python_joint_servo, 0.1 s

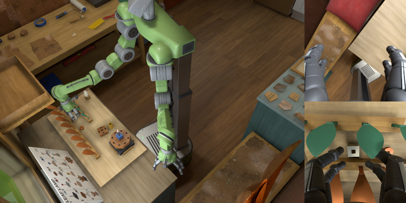R joints -4 19 36 41 40 -119 -63, 595 -158 75, -2 0 -100, -30 95 0, 46, tips 18 -31 147, 18 31 147, -18 31 146, -18 -31 146. L joints 65 -42 84 73 133 131 -153, 236 535 189, 9 19 -98, 77 -64 -5, 126, tips 18 74 147, 18 -74 147, -18 -74 147, -18 74 147. Torso joints 825. Base. Camera 502 1039 1540, -23 -56 -80, -88 46 -6
right.servo_j([-0.077, 0.332, 0.621, 0.715, 0.702, -2.077, -1.092])
right.gripper.move(0.046)
right.move_thumb(0.018, -0.031, 0.147)
right.move_index(0.018, 0.031, 0.147)
right.move_middle(-0.018, 0.031, 0.146)
right.move_ring(-0.018, -0.031, 0.146)
left.servo_j([1.142, -0.729, 1.472, 1.275, 2.316, 2.281, -2.670])
left.gripper.move(0.126)
left.move_thumb(0.018, 0.074, 0.147)
left.move_index(0.018, -0.074, 0.147)
left.move_middle(-0.018, -0.074, 0.147)
left.move_ring(-0.018, 0.074, 0.147)
torso.move(0.825)
base.move(0.000, 0.000, 0.000)

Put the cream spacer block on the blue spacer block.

right.servo_j([-0.074, 0.341, 0.586, 0.711, 0.676, -2.029, -1.121])
right.move_middle(-0.018, 0.030, 0.147)
right.move_ring(-0.018, -0.030, 0.147)
